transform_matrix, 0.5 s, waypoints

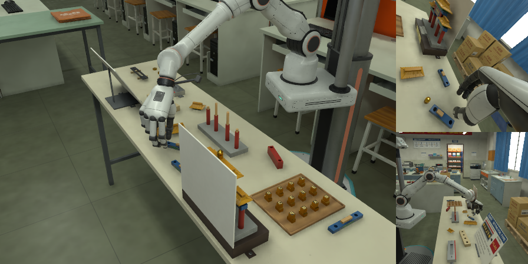R 724 339 63, 0 0 -100, 52 86 0, 34, tips 21 39 177, 34 94 178, 9 94 178, -14 57 94, -30 56 85. Base. Camera 788 1483 781, -14 -84 -52, -98 18 -2
matrix: -0.857 0.515 0.002 0.724 0.515 0.857 -0.002 0.339 -0.003 -0.001 -1.000 0.063; gripper: 0.034; thumb: 0.021 0.039 0.177; index: 0.034 0.094 0.178; middle: 0.009 0.094 0.178; ring: -0.014 0.057 0.094; little: -0.030 0.056 0.085
base: 0.000 0.000 0.000

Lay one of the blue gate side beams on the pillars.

matrix: -0.803 0.596 0.001 0.695 0.596 0.803 -0.001 0.311 -0.002 -0.001 -1.000 0.051; thumb: 0.022 0.040 0.176; little: -0.030 0.056 0.084
